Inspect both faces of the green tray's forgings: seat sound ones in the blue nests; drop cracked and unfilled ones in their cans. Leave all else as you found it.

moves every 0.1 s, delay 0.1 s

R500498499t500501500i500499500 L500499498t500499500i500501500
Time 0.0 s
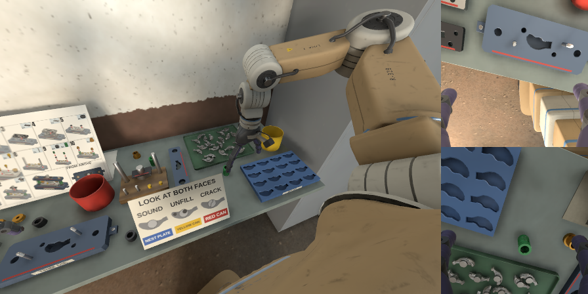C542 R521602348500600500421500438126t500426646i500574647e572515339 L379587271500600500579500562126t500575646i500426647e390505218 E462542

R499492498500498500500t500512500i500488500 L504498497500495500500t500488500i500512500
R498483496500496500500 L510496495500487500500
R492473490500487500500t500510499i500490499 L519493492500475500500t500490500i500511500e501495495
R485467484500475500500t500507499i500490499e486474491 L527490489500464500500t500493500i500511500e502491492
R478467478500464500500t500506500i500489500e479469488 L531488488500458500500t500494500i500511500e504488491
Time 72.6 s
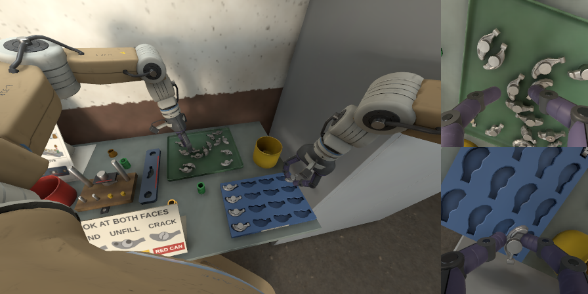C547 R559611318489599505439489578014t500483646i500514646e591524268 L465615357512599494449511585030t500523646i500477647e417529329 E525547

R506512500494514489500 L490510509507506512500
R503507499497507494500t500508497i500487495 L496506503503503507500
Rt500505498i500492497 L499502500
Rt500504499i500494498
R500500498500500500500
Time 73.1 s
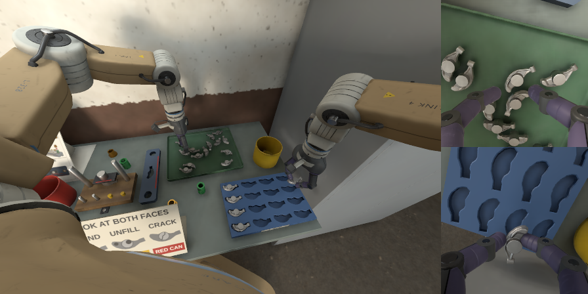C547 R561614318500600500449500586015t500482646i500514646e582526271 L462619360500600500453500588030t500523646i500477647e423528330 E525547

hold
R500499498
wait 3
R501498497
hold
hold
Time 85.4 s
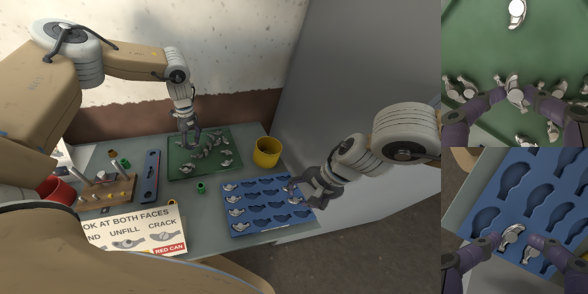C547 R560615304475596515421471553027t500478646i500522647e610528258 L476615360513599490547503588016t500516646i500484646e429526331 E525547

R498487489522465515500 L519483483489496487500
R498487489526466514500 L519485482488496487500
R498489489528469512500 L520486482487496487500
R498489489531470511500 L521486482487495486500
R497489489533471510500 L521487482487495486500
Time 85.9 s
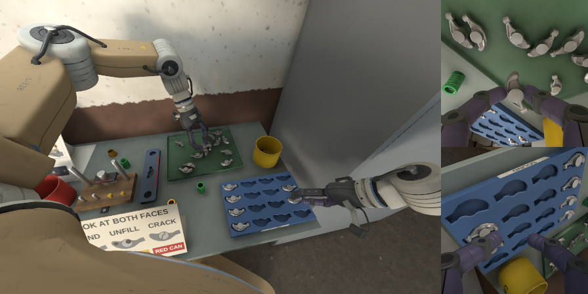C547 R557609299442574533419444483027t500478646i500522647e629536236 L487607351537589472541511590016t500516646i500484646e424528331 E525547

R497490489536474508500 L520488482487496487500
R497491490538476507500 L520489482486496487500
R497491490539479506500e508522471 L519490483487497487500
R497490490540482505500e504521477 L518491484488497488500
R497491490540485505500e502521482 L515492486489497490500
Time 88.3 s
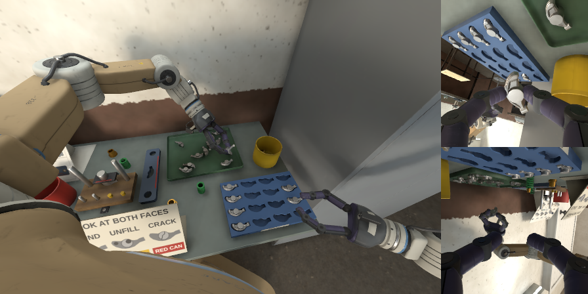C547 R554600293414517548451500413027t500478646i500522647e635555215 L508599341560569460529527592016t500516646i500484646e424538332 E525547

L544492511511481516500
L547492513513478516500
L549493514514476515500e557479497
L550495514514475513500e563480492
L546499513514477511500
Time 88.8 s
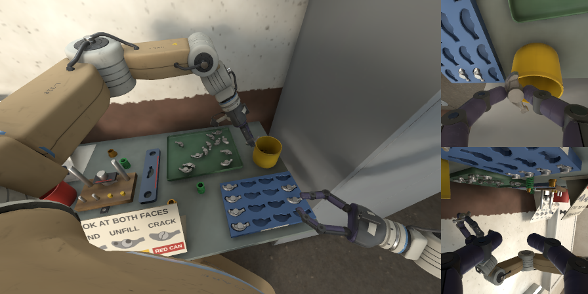C547 R554601293414517548451500413027t500478646i500522647e635555215 L534597351545589501483508598016t500516646i500484646e448530331 E525547

L540503511513479508500
L529508508511484505500
L517510505507490503500
L506507502504495501500
L501502500
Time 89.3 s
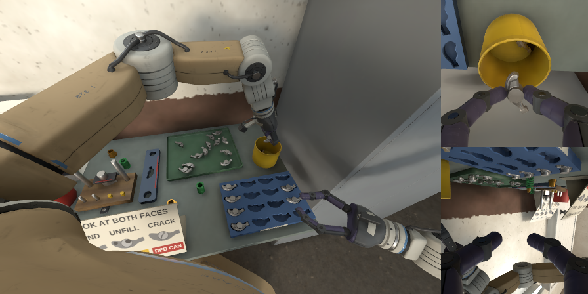C547 R554601293414517548451500413027t500478646i500522647e634555215 L545601355536591521464493593016t500516646i500484646e468529325 E525547

hold
hold
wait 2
L497499500
hold
hold
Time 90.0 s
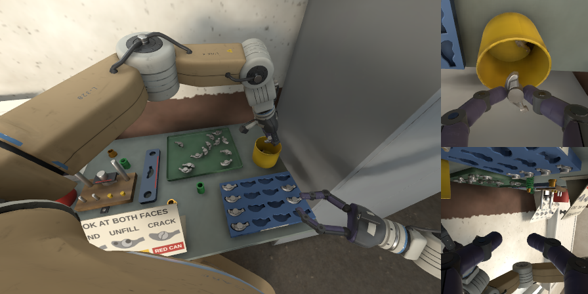C547 R554601293414517548451500413027t500478646i500522647e635555215 L545601355537591522463493593016t500516646i500484646e468529325 E525547

L498498499
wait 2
L498505499
L497511499
L497514499
L498513499t500492497i500512495
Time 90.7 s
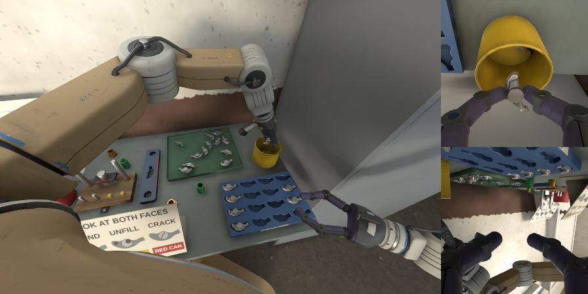C547 R554601293414517548451500413027t500478646i500522647e635555215 L545606355536591521464493593016t500516646i500484646e467532326 E525547

L498508499t500497499i500504499
Lt500501500i500499500
Lt500503500i500497500
L499499499t500505500i500495500
Lt500508500i500493500
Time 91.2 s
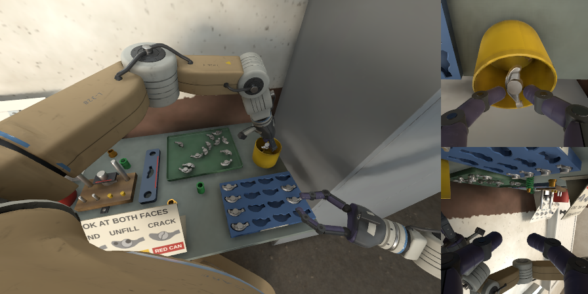C547 R554601293414517548451500413027t500478646i500522647e635555215 L545608355537591522463493593022t500520646i500481646e468533326 E525547

Lt500506500
hold
hold
hold
L498490499t500499500
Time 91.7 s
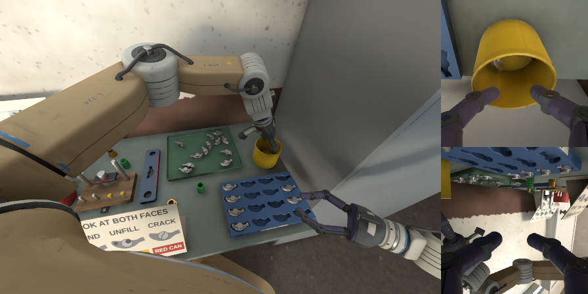C547 R554601293414517548451500413027t500478646i500522647e635555215 L545608355537591521464493593033t500525646i500475647e468533326 E525547

L496483499t500496499i500506499
L487483499500502502500t500497500i500503500
L475488500499505505500t500497499i500506498
L460496501499508508500t500501500i500499500
L449502501498510510500t500500501i500499501
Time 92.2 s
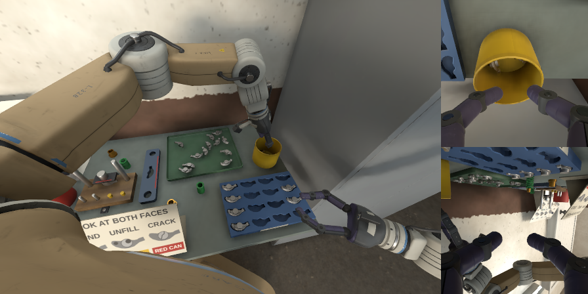C547 R554601293414517548451500413027t500478646i500522647e635555215 L536602355532593519470491595025t500522645i500480645e461528328 E525547

L441506501498511511500t500500501
L438508502497512512500e469495507
L439511502497512512500e471496505
L439513501496512511500e474495503
L439514501496512511500e474495502
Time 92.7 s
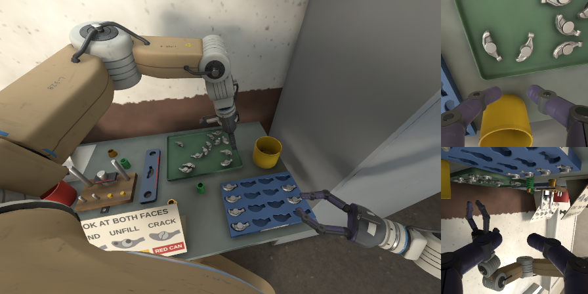C547 R554601293414517548451500413027t500478646i500522647e635555215 L502608356515599508494493600027t500522646i500478647e444526331 E525547

L440515502496512511500e477497501
L445516502496511510500e480501501
R499499499 L451517501496510509500e484505501
L463516500497507507500e490506501
L476513499498504504500e495506501
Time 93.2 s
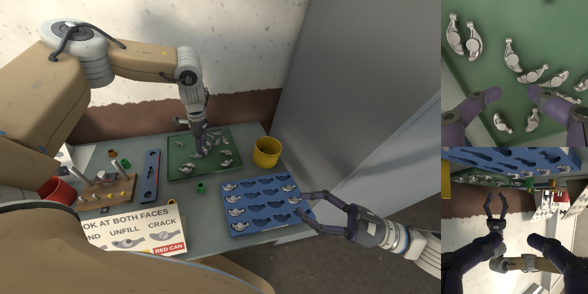C547 R554601293414517548451500413027t500478646i500522647e635555215 L478617356501600501511499599027t500522646i500478647e434526332 E525547

L488506499499502502500e500502500
Le504500500
L500499499
hold
hold
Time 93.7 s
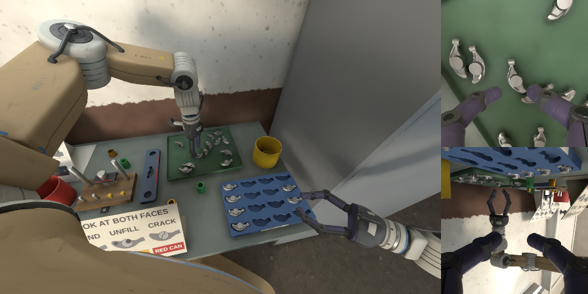C547 R554601293414517548451500413027t500478646i500522647e635555215 L476618356500600500513500599027t500522646i500478647e433527332 E525547

hold
hold
L500499499
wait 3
L499506500500498500500
L499514500500497500500
L499517500
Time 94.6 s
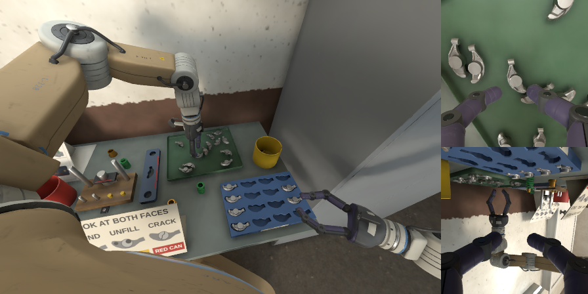C547 R554601293414517548451500413027t500478646i500522647e635555215 L476620357500600500511500599027t500522646i500478647e434529332 E525547

L499514499
L499510499
L499507499t500495500i500506500
L500504499
L500502499t500495500i500506500
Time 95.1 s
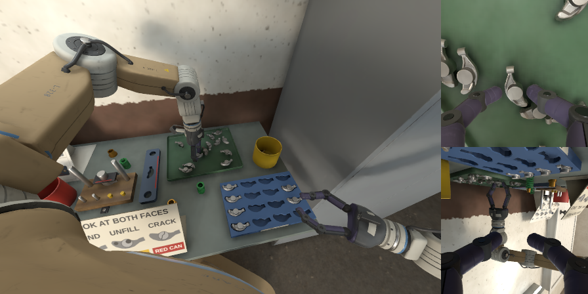C547 R554601293414517548451500413027t500478646i500522647e635555215 L476627357500600500510500599022t500520646i500481647e434532333 E525547

Lt500495500i500506500
L499499499t500497499i500505498
Lt500494497i500511495
Lt500490495i500516492
R498498500499500501500t500498500i500501500 L499498499t500489495i500516493
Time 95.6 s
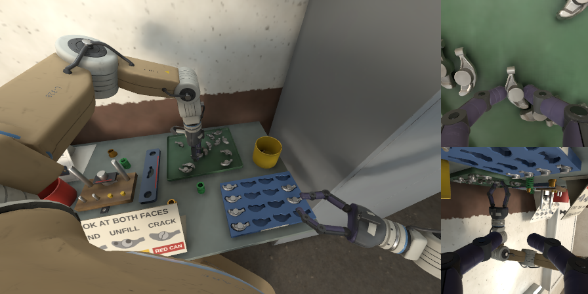C547 R554601293414517548451500413027t500478646i500522647e635555215 L476628357500600500510500599016t500517646i500485646e434532333 E525547

R494497503494500504500 L499489499t500488496
R489495507488500509500 L500480498500500499500t500489496i500515494
R481493513480501515500 L502475495498501496500
R476492517475501518500 L505475491496503491500
R477492516476501517500 L511474485493506483500
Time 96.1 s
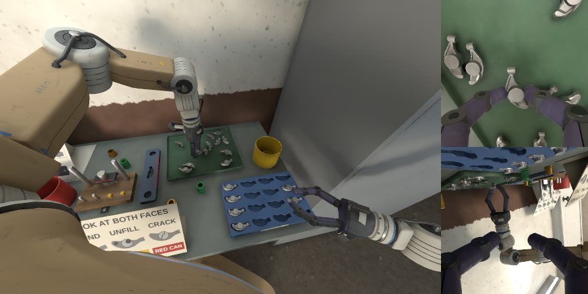C547 R547598298412513545453469417030t500476646i500523647e632559222 L477619355506600498512502599015t500517646i500485646e430528332 E525547

R481493512480500514500 L516475478490508475500
R484494510483500512500 L520477473489509470500
R484495510484500511500 L523479471489510467500
R485495510486500510500 L524481471489510466500
R486495509487500509500e491506515 L524481471490509465500
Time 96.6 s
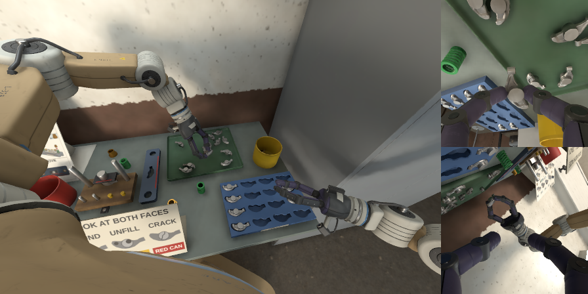C547 R539596304409507541464436432030t500476646i500523647e628564229 L490608342551583477530508595015t500517646i500485646e409534327 E525547

R486495509487500508500e491504515 L525482470491508464500
R487495508487499508500 L526483469493507463500
R488496507489499507500 L527485469494505463500
R489496506491500506500 L528486468494504463500
R491497505493500505500 L529487469494503465500
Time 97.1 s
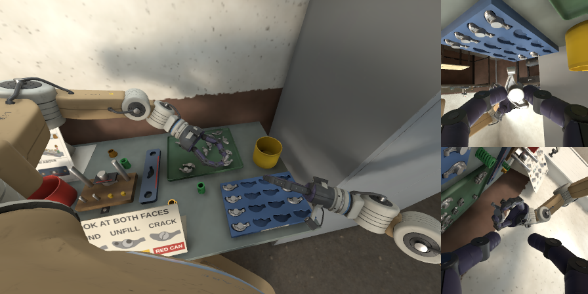C547 R532594309408503539475419448030t500476646i500523647e624567235 L504599326585535461543495590015t500517646i500485646e399551321 E525547

R493498504495500504500 L529489471495502469500
R493498503496500503500 L525492476496501476500e515532499
R493497502497500502500 L520495482498500484500
R496498501498500501500 L511497490499499492500
L505498495
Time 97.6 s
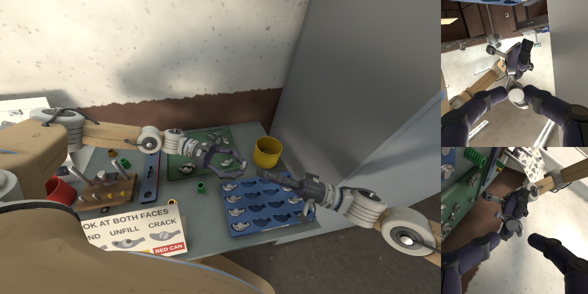C547 R529593311408502539479414454030t500476646i500523647e622568238 L516595316591500458541484590015t500517646i500485646e405564320 E525547

hold
hold
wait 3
R501499498 L501499498
hold
hold
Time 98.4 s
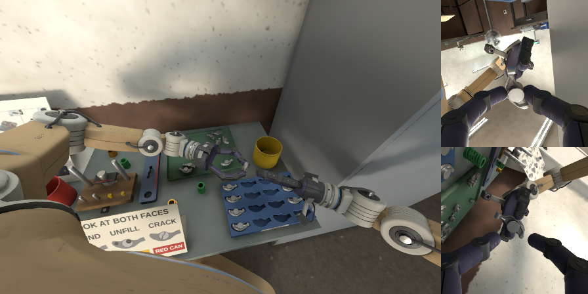C547 R529594311408502539479414454030t500476646i500523647e622568238 L516595316591500459541484590015t500517646i500485646e405565320 E525547

hold
R498498498501501500500
R495498498501503500500
R489498500501504500500
R484499503501504500500
R484498504501503500500
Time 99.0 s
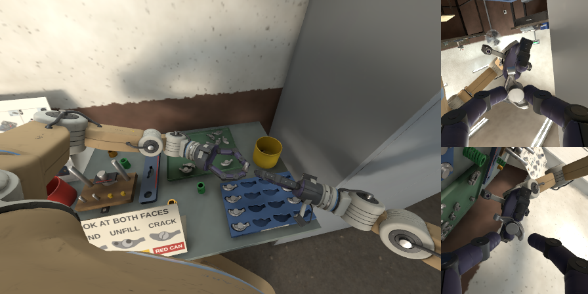C547 R526593311410501543477414454030t500476646i500523647e621570238 L516595316591500459541484590015t500517646i500485646e405565320 E525547

R487499505
R490499504
R493499502t500505500i500494500
R495498501
Rt500505500i500494500
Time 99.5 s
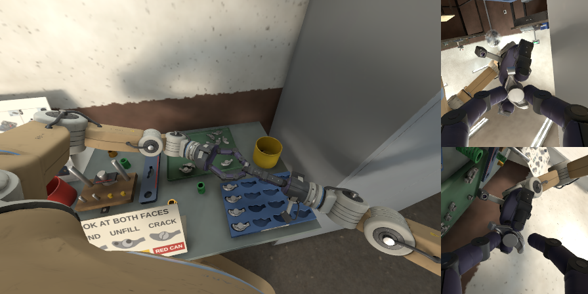C547 R520593314410501544476415454026t500478646i500520647e618572241 L516595316591500459541484590015t500517646i500485646e405565320 E525547

R499499499t500499500i500494500
Rt500502499i500498499
Rt500507498i500492497
Rt500512496i500488494
Rt500513495i500484493 Lt500491497i500511497
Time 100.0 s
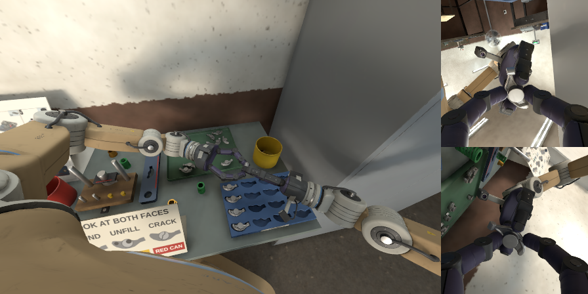C547 R520594314410501544476415454019t500481646i500516646e617572241 L516595316591500459541484590015t500516646i500484646e405565320 E525547

Rt500508497i500489496 Lt500497499i500504499
Rt500505499i500493498 Lt500501500i500499500
L500498499t500504500i500498499
R500498499 Lt500505500i500497499
Rt500506498 L500499499
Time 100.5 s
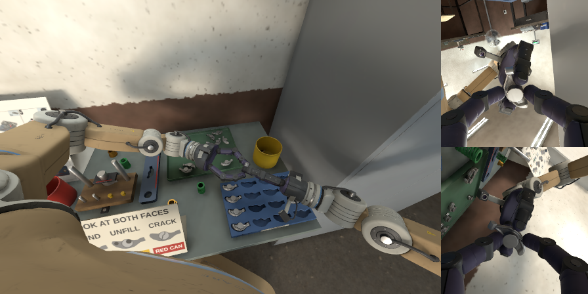C547 R520594314410501544476415454019t500480646i500516646e617572241 L516594316591500459541484590022t500520646i500481646e405564320 E525547

hold
Li500499500
Li500499500
L499498499
R501499498 L498498499
R506499495 L492498502
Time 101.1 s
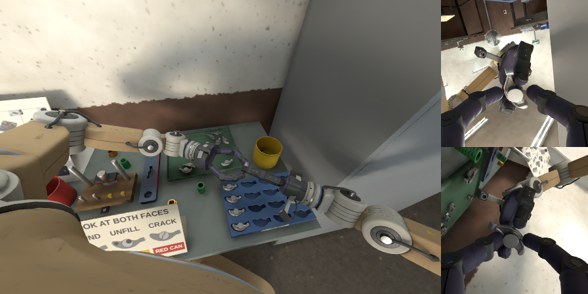C547 R520593314410501544476415454019t500481646i500517647e617572241 L516594316591500459541484590026t500522646i500479646e404564320 E525547

R512499492 L486499505500500501500
R515500492500500496500e511489494 L483501510497500506500t500501500
R514501492500500492500e512482497 L483502514493500513500t500502500i500498500
R513502494500499486500 L483504519488498523500
R513504494500498481500 L483505522485496530500
